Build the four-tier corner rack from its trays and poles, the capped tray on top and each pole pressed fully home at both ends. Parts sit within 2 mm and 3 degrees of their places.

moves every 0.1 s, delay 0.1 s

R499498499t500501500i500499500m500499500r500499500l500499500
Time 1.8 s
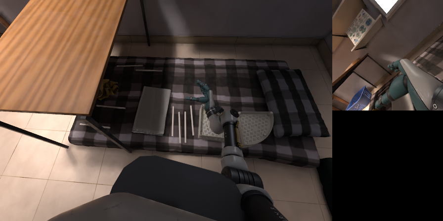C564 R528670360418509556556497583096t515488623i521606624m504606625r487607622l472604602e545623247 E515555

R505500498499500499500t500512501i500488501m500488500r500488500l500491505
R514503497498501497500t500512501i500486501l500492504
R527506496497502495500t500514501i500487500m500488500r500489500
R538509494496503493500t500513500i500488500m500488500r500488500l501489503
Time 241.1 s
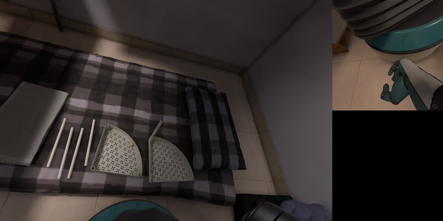C556 R622705154511567427413541525015t517526607i517568608m506544574r490540566l478539560e602597202 E464535

hold
B501501500
B503506500
B506513500
B510520500
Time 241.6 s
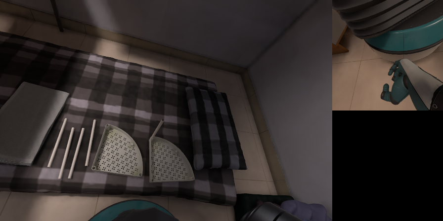C556 R622705153511567427412541525015t517526607i517568608m506544574r490540566l478539560e602597202 E464535

B514527500
R499498501 B517533500
B520539500
B523545499
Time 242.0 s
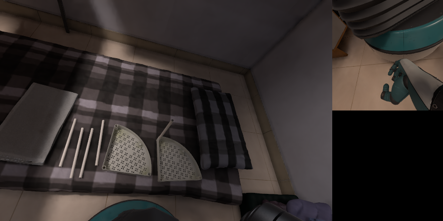C556 R622705154511567427413541525015t517526607i517568608m506544574r490540566l478539560e602596202 E464535

B526550499
B528554500
B529558500
B530560500
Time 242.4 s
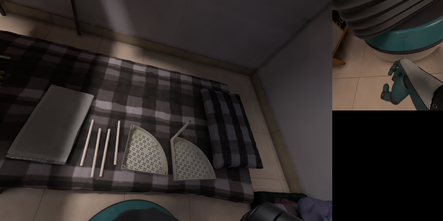C556 R622705154511567427413541525015t517526607i517568608m506544574r490540566l478539560e602596202 E464535

B532563500
B534565500
B534566499
B534567499
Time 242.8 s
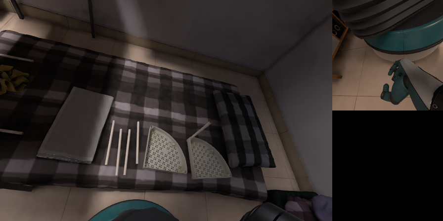C556 R622705154511567427413541525015t517526607i517568608m506544574r490540566l478539560e602597202 E464535

B534566500
B533564500
B532562500
B530559499
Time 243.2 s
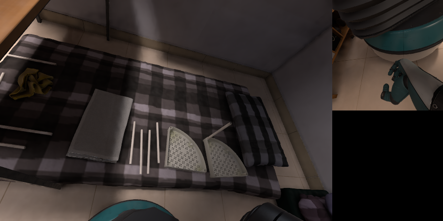C556 R623705154511567427413541525015t517526607i517568608m506544574r490540566l478539560e603597202 E464535

B529556500
B527553500
B524548500
B522543499
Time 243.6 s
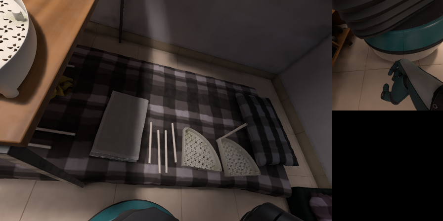C556 R623705154511567427413541525015t517526607i517568608m506544574r490540566l478539560e603597202 E464535

B519536500
B516531500
B512524500
B509518500
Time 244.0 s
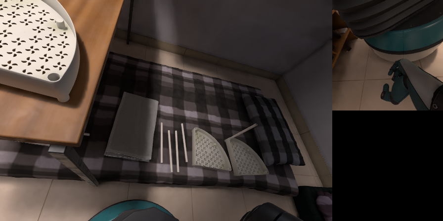C556 R623705154511567427413542525015t517526607i517568608m506544574r490540566l478539560e603597202 E464535

B505511500
B502505500
B501503499
B502505498
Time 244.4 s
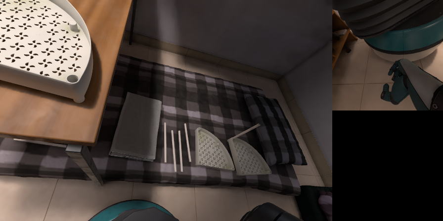C556 R622705154511567427412541525015t517526607i517568608m506544574r490540566l478539560e602597202 E464535

B503510497
B505515496
B506520494
B507524493
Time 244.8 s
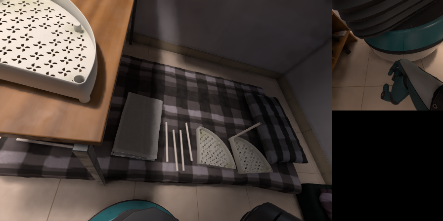C556 R622705154511567427413541525015t517526607i517568608m506544574r490540566l478539560e602596202 E464535

B508528492
B510532491
B512536489
B513539488
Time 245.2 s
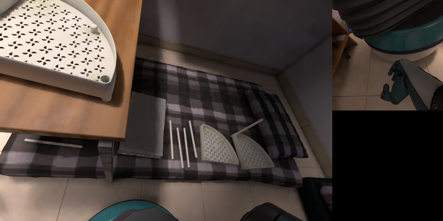C556 R622705154511567427413541525015t517526607i517568608m506544574r490540566l478539560e602597202 E464535

B513542487
B514546487
B516550485
B517553484
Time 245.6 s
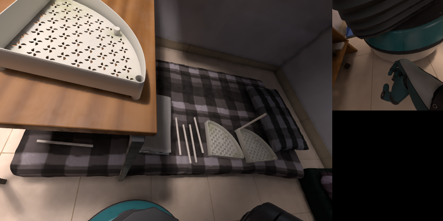C556 R622705154511567427412541525015t517526607i517568608m506544574r490540566l478539560e602597202 E464535

B518556484
B519559483
B520561482
B520563481
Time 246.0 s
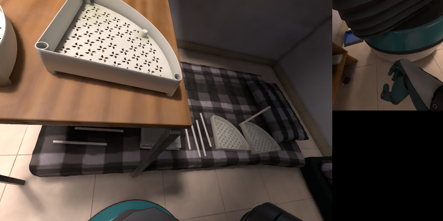C556 R622705154511567427413541525015t517526607i517568608m506544574r490540566l478539560e602597202 E464535

B521565481
B521567480
B522570479
B523571479
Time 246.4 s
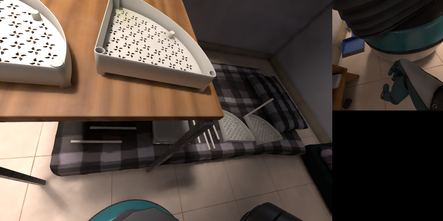C556 R622705154511567427413541525015t517526607i517568608m506544574r490540566l478539560e602597202 E464535

B524573479
B524573479
B524574478
B524574478
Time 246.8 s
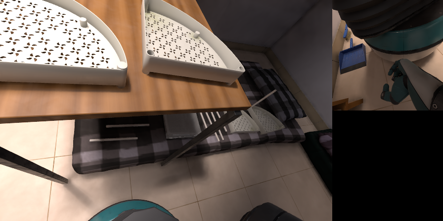C556 R622705154511567427413541525015t517526607i517568608m506544574r490540566l478539560e602597202 E464535

B524574478
B524575478
B524574478
B524574478
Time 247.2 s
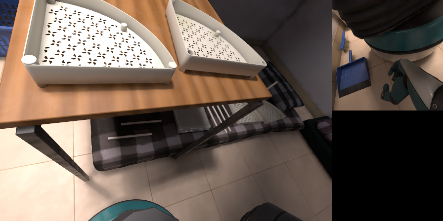C556 R622705154511567427413541525015t517526607i517568608m506544574r490540566l478539560e602597202 E464535

B524573478
B523571479
B523571479
B522569480
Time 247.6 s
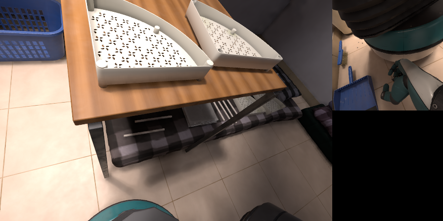C556 R622705154511567427413541525015t517526607i517568608m506544574r490540566l478539560e602597202 E464535

B522567480
B521566480
B521564481
B520561482
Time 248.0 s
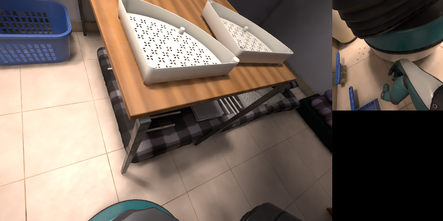C556 R622705154511567427413541525015t517526607i517568608m506544574r490540566l478539560e603597202 E464535

B519558483
B517555484
B516553484
B516550485
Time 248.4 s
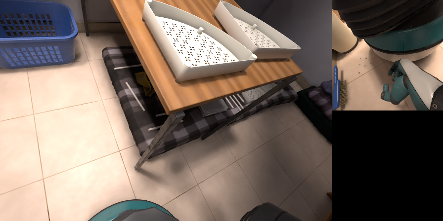C556 R622705154511567427413541525015t517526607i517568608m506544574r490540566l478539560e602597202 E464535

B515546486
B514543488
B512539489
B511536489
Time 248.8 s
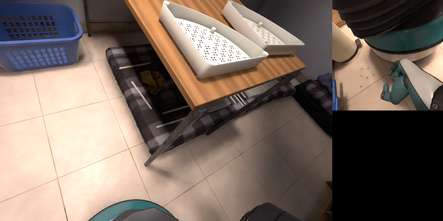C556 R622705154511567427413541525015t517526607i517568608m506544574r490540566l478539560e603597202 E464535

B510532490
B508528492
B507523494
B506519494
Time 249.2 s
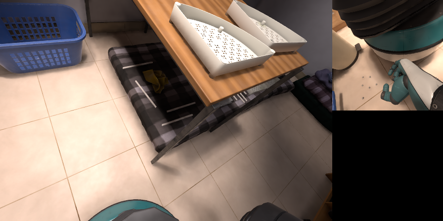C556 R623705154511567427413541525015t517526607i517568608m506544574r490540566l478539560e603597202 E464535

B505514495
B503510497
B502506499
hold
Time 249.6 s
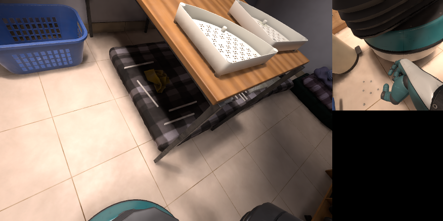C556 R622705154511567427413541525015t517526607i517568608m506544574r490540566l478539560e603597202 E464535

B503501499
B506502497
B511504495
B515505494
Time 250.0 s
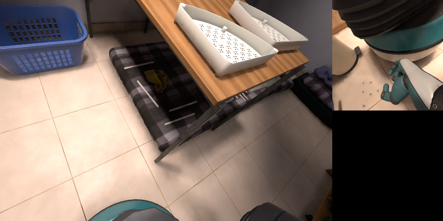C556 R622705154511567427412541525015t517526607i517568608m506544574r490540566l478539560e602597202 E464535

B520506492
B524507491
B528508489
B532509488
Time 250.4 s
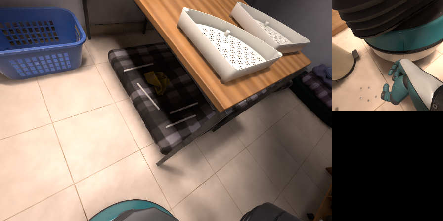C556 R622705154511567427413541525015t517526607i517568608m506544574r490540566l478539560e602597202 E464535

B535510486
B539511485
B543513483
B546514482
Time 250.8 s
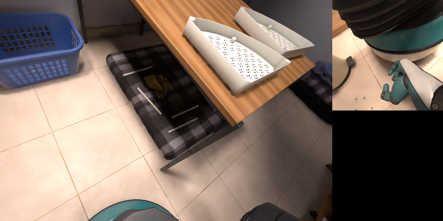C556 R622705154511567427412541525015t517526607i517568608m506544574r490540566l478539560e602597202 E464535

B548514481
B552514479
B555515478
B556516478
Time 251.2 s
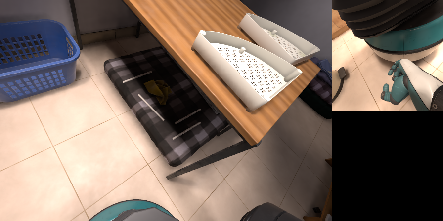C556 R622705154511567427413541525015t517526607i517568608m506544574r490540566l478539560e602597202 E464535

B558517478
B561517476
B562517476
B563518475
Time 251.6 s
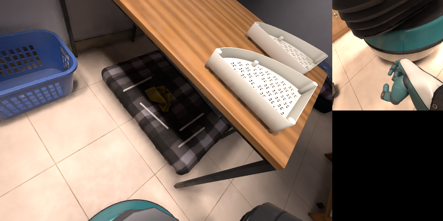C556 R622705154511567427413541525015t517526607i517568608m506544574r490540566l478539560e602597202 E464535

B564518475
B565518474
B566519474
B566519474
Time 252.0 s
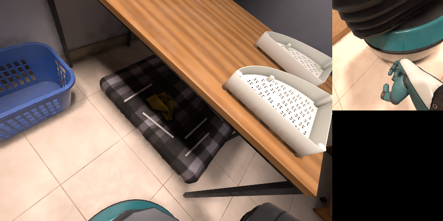C556 R622705154511567427413541525015t517526607i517568608m506544574r490540566l478539560e602597202 E464535

B566519474
B566518474
B565518475
B563518475
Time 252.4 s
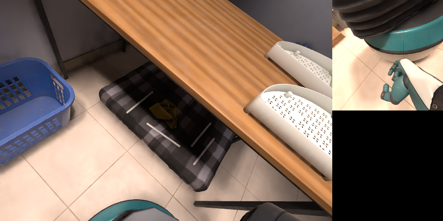C556 R622705154511567427413541525015t517526607i517568608m506544574r490540566l478539560e602597202 E464535

B561517476
B561517476
B559517477
B557516478
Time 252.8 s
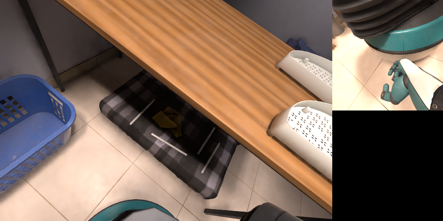C556 R622705154511567427413541525015t517526607i517568608m506544574r490540566l478539560e602597202 E464535

B554515479
B552515480
B549514480
B546513482
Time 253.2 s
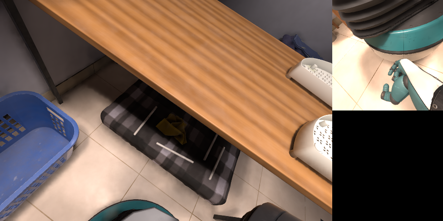C556 R623705154511567427413542525015t517526607i517568608m506544574r490540566l478539560e603597202 E464535

B542512483
B540512484
B536510486
B532509488
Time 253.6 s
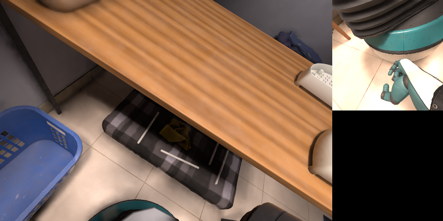C556 R623705154511567427413541525015t517526607i517568608m506544574r490540566l478539560e603597202 E464535

B528508489
B524508490
B520506492
B516505494
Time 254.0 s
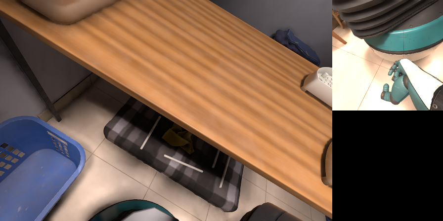C556 R623705154511567427413541525015t517526607i517568608m506544574r490540566l478539560e603597202 E464535

B511503496
B507502497
hold
hold
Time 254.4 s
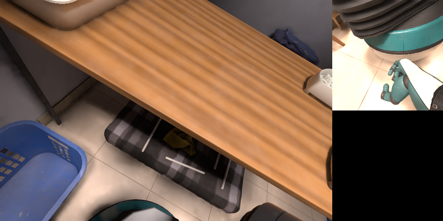C556 R622705154511567427413541525015t517526607i517568608m506544574r490540566l478539560e602597202 E464535

hold
R499502509501498501500
R498506521502496502500
R496511534504494503500
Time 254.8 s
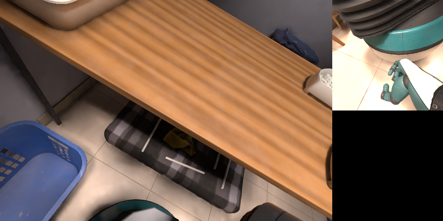C556 R622707158512568428411540523015t517526607i517568608m506544574r490540566l478539560e603597203 E464535

R495513541505493504500
R493514548506491504500
R491514551507490504500
R488513551507490504500
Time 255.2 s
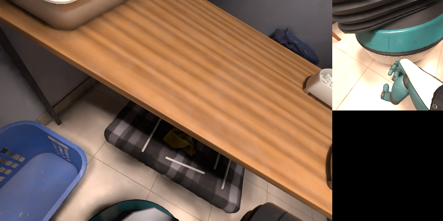C556 R620713177516575435407533515015t517526607i517568608m506544574r490540566l478539560e604598208 E464535

R486512552508491504500
R483511551508491503500
R481509550509491503500
R478508550509491503500
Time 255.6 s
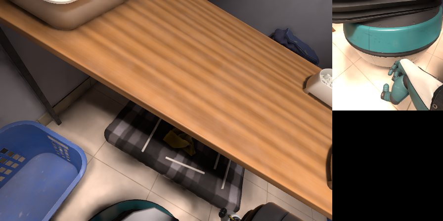C556 R614718198520582447404527506015t517526607i517568608m506544574r490540566l478539560e605598212 E464535

R475507549510491503500
R472505547510492503500
R471503544510492503500
R468501543511493503500
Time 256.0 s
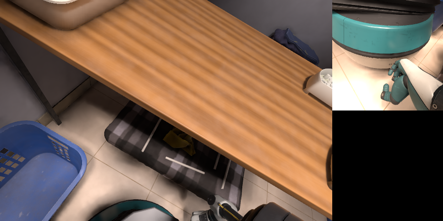C556 R603721219522589461403523498015t517526607i517568608m506544574r490540566l478539560e605599215 E464535

R465500542512494504500
R462498540512496504500
R460496538513497504500
R459494535513498504500
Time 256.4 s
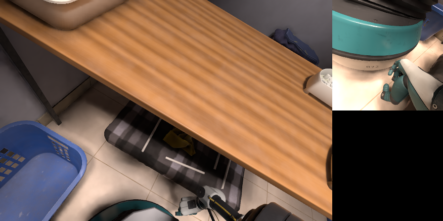C556 R588721237520596478402519495015t517526607i517568608m506544574r490540566l478539560e604601214 E464535

R458492534513499504500
R457490533513500505500
R457488532513501505500
R457486531513503506500
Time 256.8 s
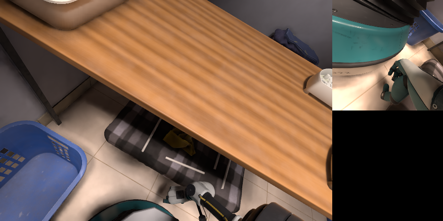C556 R571718251514599496401514497015t517526607i517568608m506544574r490540566l478539560e601603212 E464535

R457484531513505506500
R458483530512506506500
R458482532513507506500
R460482533513508507500
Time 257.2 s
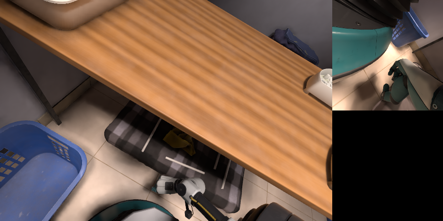C556 R553712265506599513400505507015t517526607i517568608m506544574r490540566l478539560e596606208 E464535

R462483534512510507500
R464485538511511506500
R467488542510512506500
R472496546508512505500
